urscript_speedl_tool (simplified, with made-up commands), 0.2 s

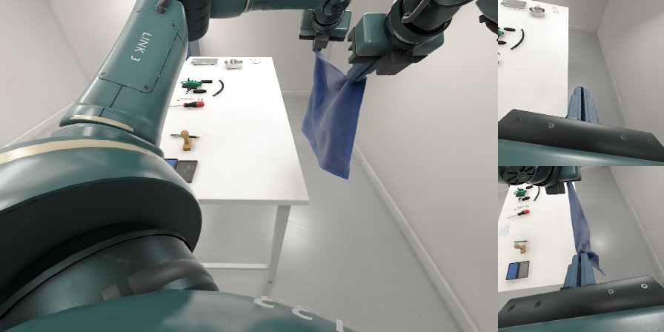R 210 126 415, -2 71 71, 100 0 3, 4. L 200 128 674, 17 60 78, 98 1 -22, 3. Camera 1307, 0 66 75, 100 0 0

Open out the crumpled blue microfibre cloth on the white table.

right: speedl(in_tool([0.013, 0.018, -0.013, -0.01, 0.00, 0.01]), a=5)
right: rq_move(255)
left: speedl(in_tool([0.018, 0.028, 0.001, -0.05, 0.04, 0.06]), a=5)
left: rq_move(255)
